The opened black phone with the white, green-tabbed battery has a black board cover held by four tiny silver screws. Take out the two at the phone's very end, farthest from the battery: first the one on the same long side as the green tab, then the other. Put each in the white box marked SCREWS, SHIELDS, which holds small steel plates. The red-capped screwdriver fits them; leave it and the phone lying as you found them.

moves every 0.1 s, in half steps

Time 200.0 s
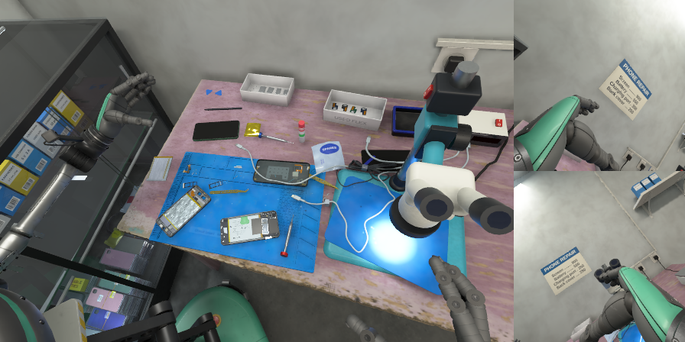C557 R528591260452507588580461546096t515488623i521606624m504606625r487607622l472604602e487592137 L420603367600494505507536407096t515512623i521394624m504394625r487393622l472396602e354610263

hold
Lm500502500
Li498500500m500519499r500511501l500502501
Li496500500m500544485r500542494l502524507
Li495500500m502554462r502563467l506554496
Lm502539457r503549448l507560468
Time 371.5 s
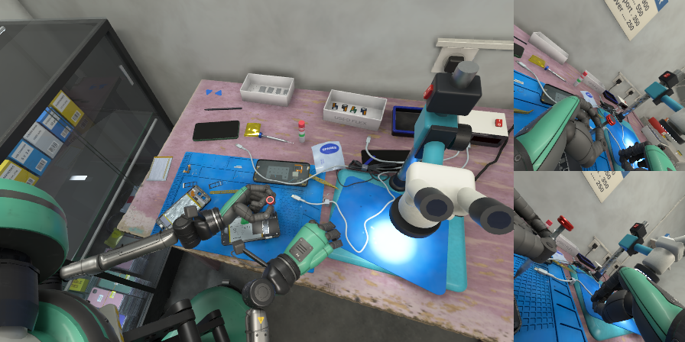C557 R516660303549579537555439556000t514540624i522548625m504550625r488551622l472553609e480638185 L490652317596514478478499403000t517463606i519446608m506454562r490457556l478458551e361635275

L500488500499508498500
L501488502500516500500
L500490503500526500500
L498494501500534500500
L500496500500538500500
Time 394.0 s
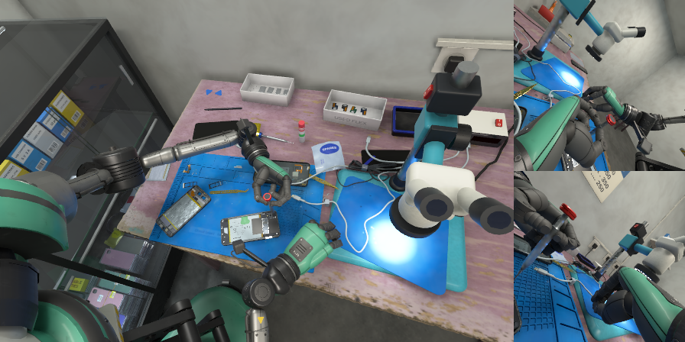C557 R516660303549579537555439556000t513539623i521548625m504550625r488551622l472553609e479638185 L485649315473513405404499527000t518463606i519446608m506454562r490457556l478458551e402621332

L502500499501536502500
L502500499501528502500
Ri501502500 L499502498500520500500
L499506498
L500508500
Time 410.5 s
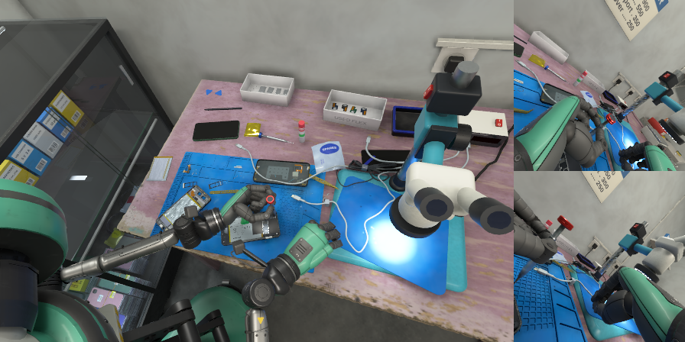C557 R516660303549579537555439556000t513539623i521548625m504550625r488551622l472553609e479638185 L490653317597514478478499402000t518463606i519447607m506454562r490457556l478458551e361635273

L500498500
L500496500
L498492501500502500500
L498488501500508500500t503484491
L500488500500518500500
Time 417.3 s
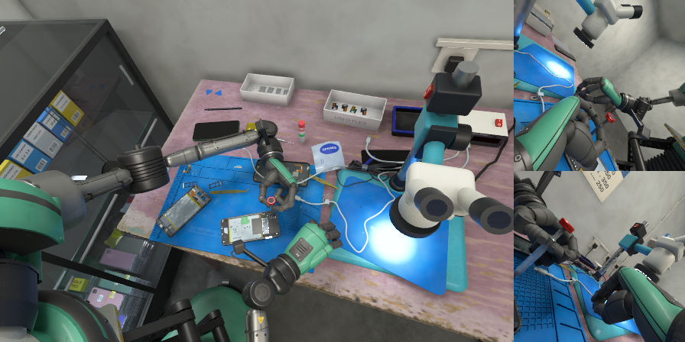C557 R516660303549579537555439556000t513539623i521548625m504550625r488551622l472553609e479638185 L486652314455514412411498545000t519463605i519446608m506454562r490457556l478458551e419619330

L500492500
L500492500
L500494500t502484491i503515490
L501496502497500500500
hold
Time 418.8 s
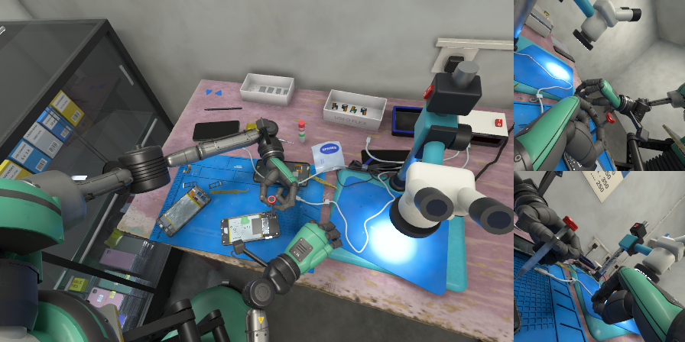C557 R516660303549579537555439556000t513539623i521548625m504550625r488551622l472553609e479638185 L487651314455513412411499545000t519463606i519446608m506454562r490457556l478458551e420618330

L503500498
L502500499
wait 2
L500500500
hold
Lt501485492i503515489
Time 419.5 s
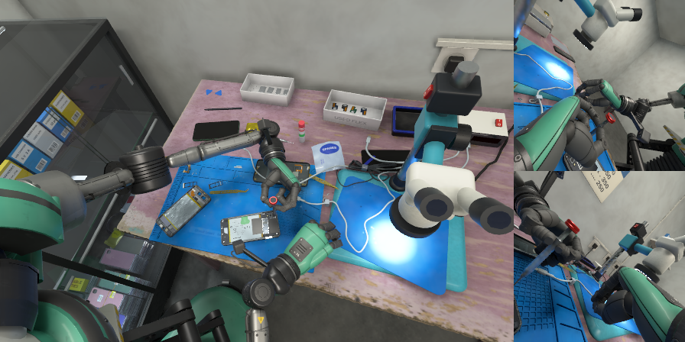C557 R516660303549579537555439556000t513539623i521548625m504550625r488551622l472553609e479638185 L487651314455513412411499545000t519463606i519446608m506454562r490457556l478458551e420618330

hold
hold
L499500498
hold
hold
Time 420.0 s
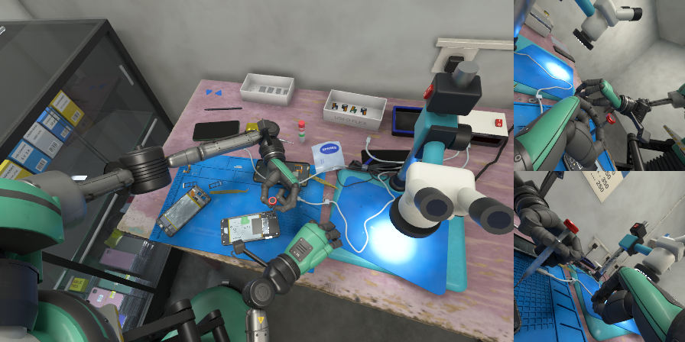C557 R516660303549579537555439556000t513539623i521548625m504550625r488551622l472553609e479638185 L487651314455513412411499545000t518463606i519446608m506454562r490457556l478458551e420619330

L500502500
hold
L499502498
L497502500
L498502501
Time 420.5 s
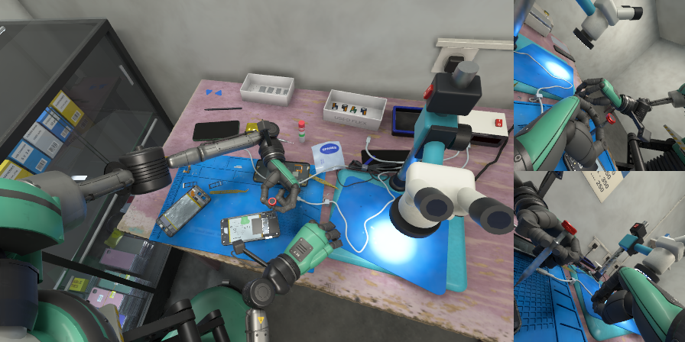C557 R516660303549579537555439556000t513539623i521548625m504550625r488551622l472553609e479638185 L487652314455513412411499545000t518463606i519446608m506454562r490457556l478458551e420619329

L495502503
L492502503503500500500
L492502503
L497502502
hold
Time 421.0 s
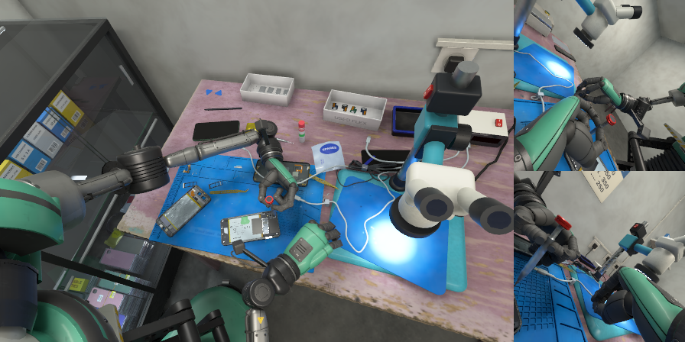C557 R516660303549579537555439556000t513539623i521548625m504550625r488551622l472553609e479638185 L486652315455514412411498545000t518463606i519446608m506454562r490457556l478458551e419619330

hold
L502500499
Ri501502500 L499496498
L499492498
L500490500
hold
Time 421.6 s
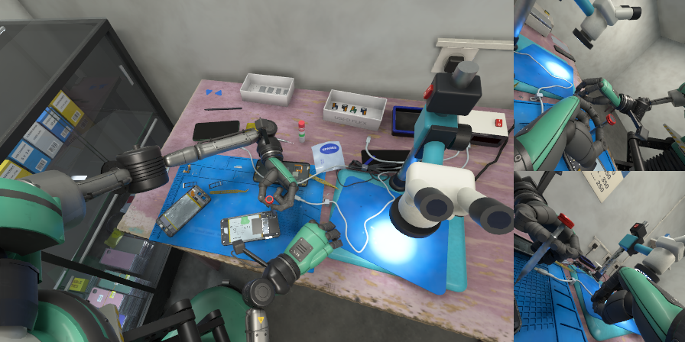C557 R516660303549579537555439556000t513539623i522548625m504550625r488551622l472553609e479638185 L486651314455514412411498545000t518463606i519446608m506454562r490457556l478458551e418619330

L501496502497500500500
L501498502
L502500499
hold
L500500500
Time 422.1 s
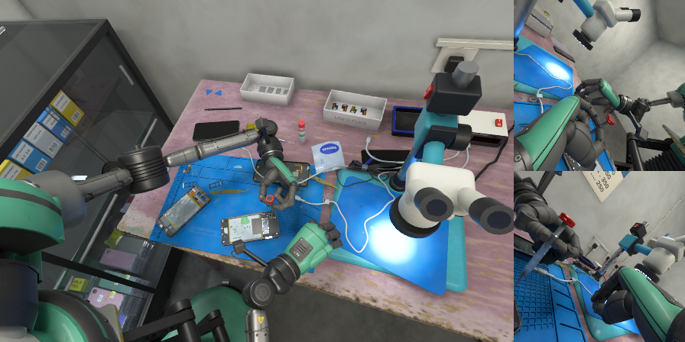C557 R516660303549579537555439556000t513539623i522548625m504550625r488551622l472553609e479638185 L486651315455513412411499545000t518463606i519446608m506454562r490457556l478458551e419619330

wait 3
L499500498
L497502500
hold
Ri500502500 L497500502
hold
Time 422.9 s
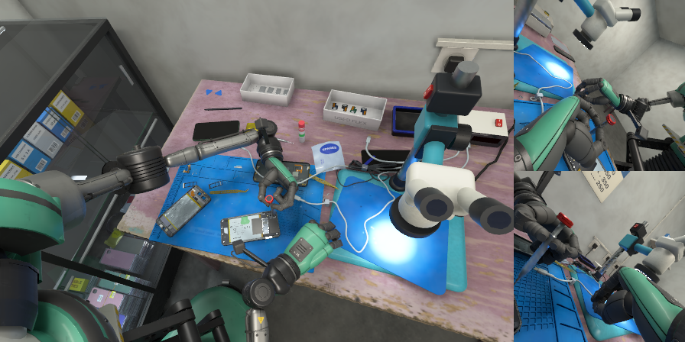C557 R516660303549579537555439556000t513539623i522548625m504550625r488551622l472553609e479638185 L486651315455513412411499545000t518463606i519446608m506454562r490457556l478458551e419619330

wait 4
L500500497
hold
hold
L500500500
L500502500
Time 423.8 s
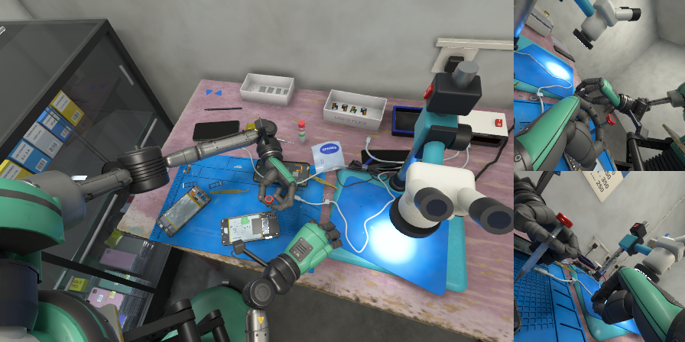C557 R516660303549579537555439556000t513539623i521548625m504550625r488551622l472553609e479638185 L486651315455513412411499545000t518463606i519446608m506454562r490457556l478458551e419619330

hold
L500502500
L500504500
L502504499
L502506499503500500500
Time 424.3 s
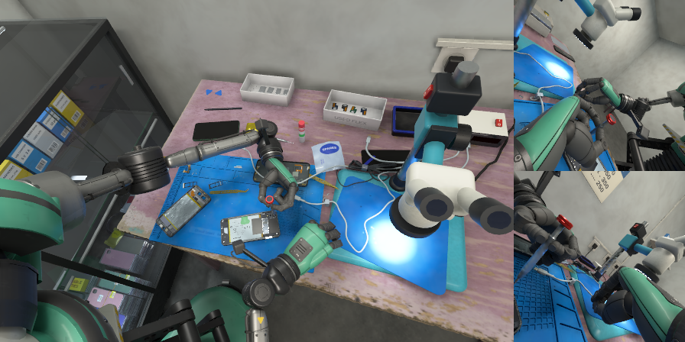C557 R516660303549579537555439556000t513539623i521548625m504550625r488551622l472553609e479638185 L486652314455513412411499545000t519463606i519446608m506454562r490457556l478458551e420619330

hold
hold
L500506500500492500500
L498506501500484500500e460506509
L497506500498476501500
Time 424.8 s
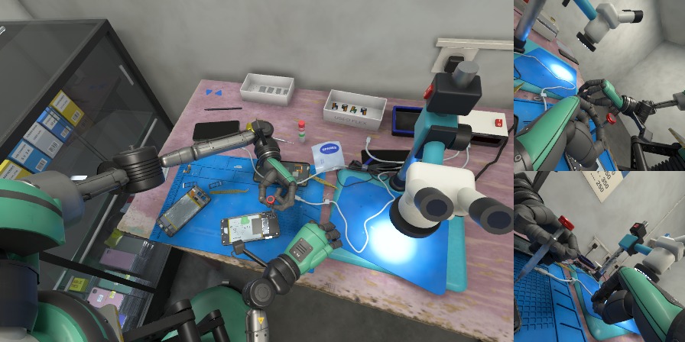C557 R516660303549579537555439556000t513539623i521548625m504550625r488551622l472553609e479638185 L486652314462515409408499538000t519463606i519446608m506454562r490457556l478458551e416619331

Ri500503500 L497504500498472501500
L497504502500470500500
L497506502500468500500
L498504501498468501500
L498504501498470501500
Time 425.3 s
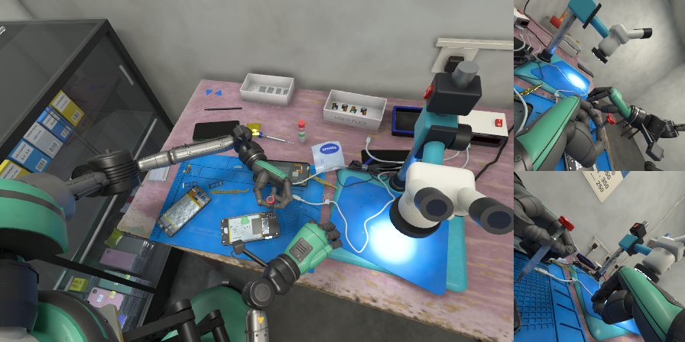C557 R516660303549579537555439556000t513539623i521548625m504550625r488551622l472553609e479638185 L487652314488515402401499512000t519463606i519446608m506454562r490457556l478458551e399622332

L498504501498470501500
L497504500498470501500
L497504500500470500500i503516488
L497504500500470500500e445496492
L497504500500468500500
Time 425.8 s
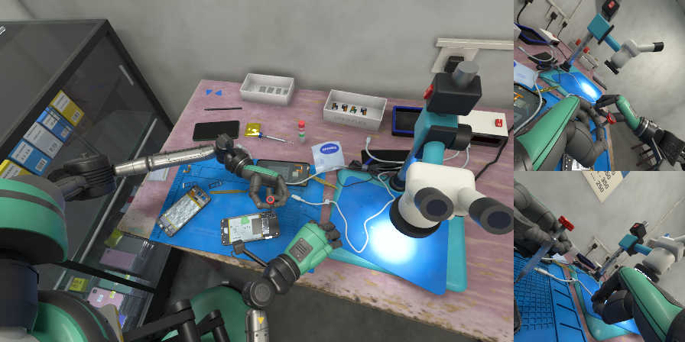C557 R516660303549579537555439556000t513539623i521548625m504550625r488551622l472553609e479638185 L488652314516515402401499484000t519463606i519447608m506454562r490457556l478458551e384622330

L497504500499468498500
L498504501497470500500
L500504500497470500500
L499504498500470500500
L497504500500470500500
